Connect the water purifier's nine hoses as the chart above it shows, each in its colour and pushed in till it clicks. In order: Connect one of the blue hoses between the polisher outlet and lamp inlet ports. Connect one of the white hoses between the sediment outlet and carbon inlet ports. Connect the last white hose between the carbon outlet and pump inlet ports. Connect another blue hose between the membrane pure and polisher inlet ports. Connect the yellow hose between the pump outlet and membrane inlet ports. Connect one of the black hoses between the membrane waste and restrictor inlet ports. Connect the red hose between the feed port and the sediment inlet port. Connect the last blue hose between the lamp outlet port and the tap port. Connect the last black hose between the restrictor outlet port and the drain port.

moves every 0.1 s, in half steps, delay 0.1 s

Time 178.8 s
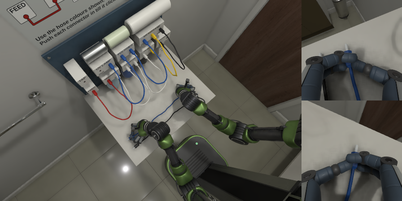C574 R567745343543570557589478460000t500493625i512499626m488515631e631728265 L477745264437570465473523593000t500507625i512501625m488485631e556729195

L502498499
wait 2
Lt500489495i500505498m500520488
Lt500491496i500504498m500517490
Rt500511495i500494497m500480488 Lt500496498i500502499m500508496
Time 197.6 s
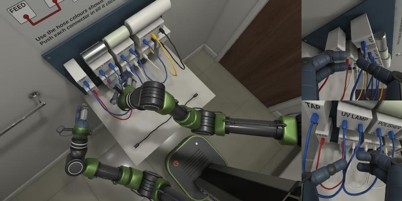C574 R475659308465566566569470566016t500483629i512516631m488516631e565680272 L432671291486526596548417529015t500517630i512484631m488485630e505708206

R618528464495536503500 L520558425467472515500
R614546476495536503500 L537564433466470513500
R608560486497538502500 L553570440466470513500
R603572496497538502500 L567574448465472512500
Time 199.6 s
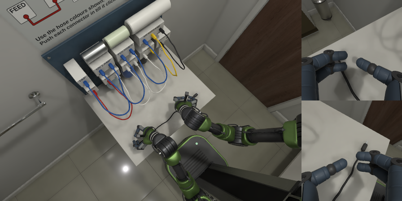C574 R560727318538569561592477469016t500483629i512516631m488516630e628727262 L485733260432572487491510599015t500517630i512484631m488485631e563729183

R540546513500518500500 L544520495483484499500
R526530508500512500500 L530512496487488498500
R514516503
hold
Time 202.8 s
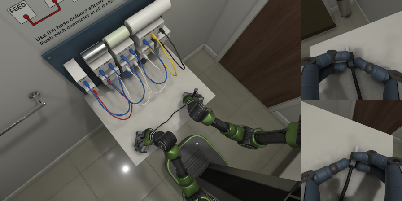C574 R578745328547570554586478454009t500487630i512511631m488515631e642729259 L485745252438570465472522593008t500513631i512490631m488485631e563729183

Ri500495500 Lt500499499i500502500
Rt500503498i500498499m500498499 Lt500492496i500504498m500506498
Rt500511493i500494496m500493497 Lt500485490i500508494m500511494
Rt500517488i500491494m500488494 L502504499t500482486i500512492m500515492
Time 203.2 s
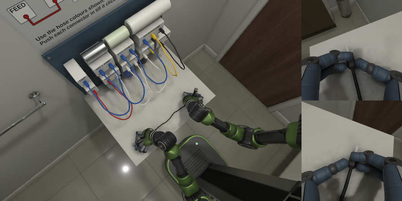C574 R578745329547569554586478454008t500486630i512506630m488515630e642729259 L484745252437570465472522593008t500514629i512493630m488484631e563729183

Rt500516488i500489493m500485493 Lt500486489i500509494
Rt500513491i500493496m500483492 Lt500489493m500517491
Rt500511494i500494497 Lt500490495i500505498m500518491
Rt500510495i500495498m500482491
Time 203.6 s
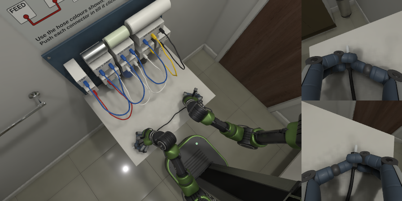C574 R577746329547570554586478454000t500493625i512499625m488515630e642729259 L484745252438570465472522593000t500507625i512500625m488484630e563729183

Lt500489494m500518490
Rt500511494m500481490
R503502498 L502502499
R502496499 L502496499
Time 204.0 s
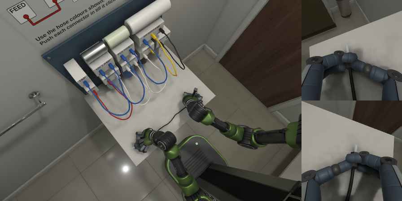C574 R577745329547570554586478454000t500493625i512499626m488515630e642729259 L484745252438570465472522593000t500507625i512501626m488484630e563729183

R502488499501500502500 L503486501t500489494i500505497m500519489
R501474502502498503500i500494497m500481488 L506472506501504502500
R503462505500494504500t500508496i500496498m500483489 L509456511501506502500t500492496i500503498m500517490
R507456512502490508500t500505499i500499500m500485491 L511444522503512501500t500495499i500501500m500515492
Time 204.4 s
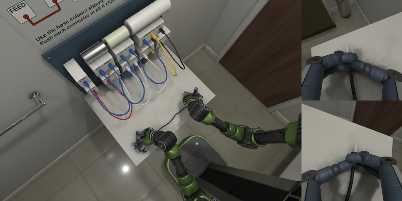C574 R577743329546570555586479454000t500493626i512499626m488515631e642729259 L485742253437570466473522594000t500507626i512501626m488484631e563729184

R511454522502484511500t500502501i500502501m500487492 L512434532503516498500t500498501i500499501m500512493
R517454532502478515500 L517426544503524498500
R521456539502472520500 L524422551502530496500
R522466540503466521500 L542424559504534495500
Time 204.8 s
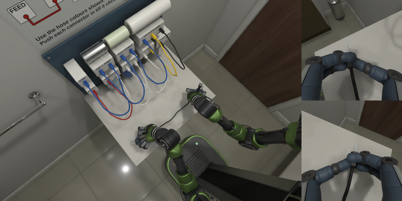C574 R579735333535573559592486464000t500490629i512501628m488515631e644729258 L487731260434571474484520597000t500508628i512499628m488485631e560729188

R523476538506464522500 L562428565504538495500
R523486531508462521500 L580434566504538495500t500495498i500501499m500513492
R521494527509460523500 L591442566504538495500t500493496i500503498m500515491
R521500523509460523500 L597448565504538495500t500491495i500504497m500516490
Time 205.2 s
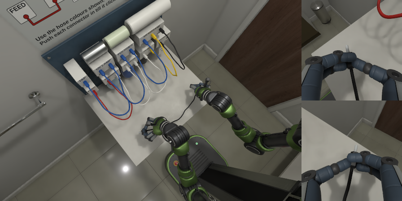C574 R582731340510574567599499486000t500490629i512501628m488514631e652729253 L498718272432573492507518598000t500509629i512499628m488485631e558729195

R520504521508460521500 L602452565502538496500t500490494i500505497m500517489
R518508517506462522500 L603456566502536496500t500488493i500506496m500519488
R513508518505464520500 L604458568501536495500t500487492i500507496m500520487
R510508517503466521500 L602462572500534496500i500507495m500521486
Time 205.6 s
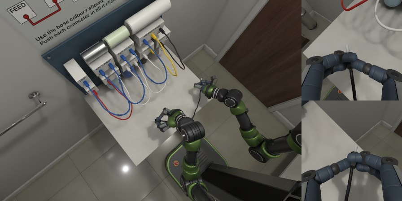C574 R584732344487571569599511507000t500490629i512501628m488514631e657727243 L514710283433574507528517595000t500507627i512500627m488485631e558728203

R508504516503468521500 L597466577500532496500m500522485
R505504513502470522500 L594468583500528496500
R503502512501472521500 L592470587500528496500t500489494i500506496m500521486
R500500512500474519500 L590470591498526497500t500490495i500505497
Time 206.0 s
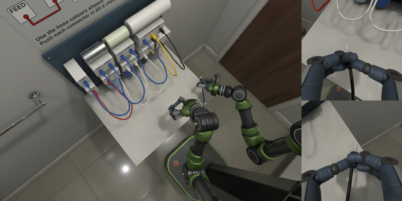C574 R586733347462566565592525529000t500490629i512501628m488514631e653727240 L534703300438576521548516586000t500507627i512501627m488485632e560725215

R498498513500476519500 L586472593498526497500
R496498512497478518500 L584474597498524497500
R496498512497478518500 L582476598498524497500m500521485
R495496510496480516500 L580476599498524497500t500488493i500507495m500522484
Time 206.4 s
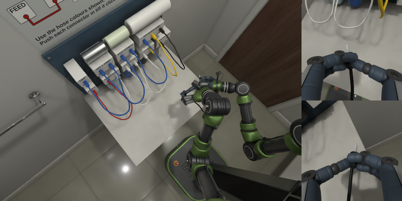C574 R585733350445561557583536542000t500490629i512501628m488514631e649728243 L550699317443577528561517577000t500507628i512501627m488485632e565719230

R493496511494480517500 L577476601499522498500
R492496510494482517500 L575478602499522498500
R490496511493482516500 L573480603499520498500
R489494509493484516500 L570480605499520498500
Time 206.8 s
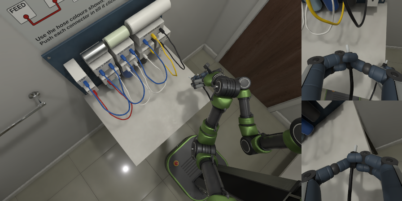C574 R583733352432556547573546550000t500490629i512501628m488514631e647729250 L564695337448578534571518568000t500507628i512502627m488485632e570710243

R486492511493484516500 L569482608499520498500
R482492513493484516500t500504499m500487491 L566482610499520498500
R480492517491482517500 L561482610499520498500
R472490524490480518500 L553484615499522498500t500488494m500523483
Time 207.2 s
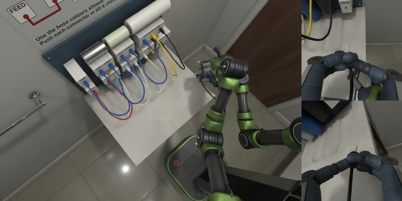C574 R580732354422551537563555555000t500490629i512501628m488514631e646729258 L577692357452579538579519559000t500507628i512502627m488485632e575698256

R466486532488478519500 L541486618499522498500
R449478547486476523500 L513492618498522497500
R435472562482476525500 L480496610498522497500
R423468574482478520500 L436506580499518498500
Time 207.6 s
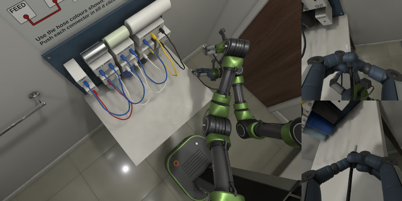C574 R573729361412542522546567558001t500490630i512501628m488514631e644728271 L583690379458580542586520547000t500507628i512502627m488485632e577680268

R418466577483480518500 L401514548501512497500
R418466577485484514500t500506497i500499499m500487490 L376520519
R422468572488486512500t500508496i500497498m500485489 L368520502t500490495i500506496m500522483
R425468573490488511500t500510494i500496497m500484488 L370520497503502498500t500494498i500503497m500520485
